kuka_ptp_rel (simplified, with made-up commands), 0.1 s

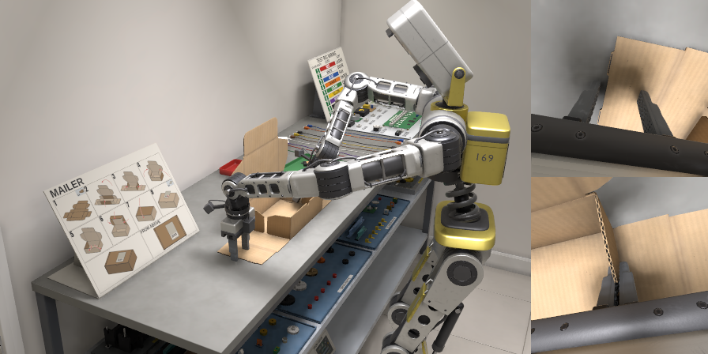R joints 97 15 -125 100 58 -63 112, 491 -68 874, 49 -10 -87, -20 -98 0, 3. L joints 81 37 -98 54 96 -74 4, 563 312 865, -1 -7 -100, -19 -98 7, 53. Torso joints 437. Base. Camera 70 1688 1699, 27 -88 -38, -96 -29 0

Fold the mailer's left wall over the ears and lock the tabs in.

R: PTP_REL {A1 -0.01, A2 0.00, A3 -0.01, A4 0.06, A5 -0.07, A6 -0.03, A7 0.08}
R: GRIP(4.8)
L: PTP_REL {A1 0.97, A2 0.20, A3 -1.03, A4 1.22, A5 0.58, A6 0.08, A7 0.93}
L: GRIP(51.4)
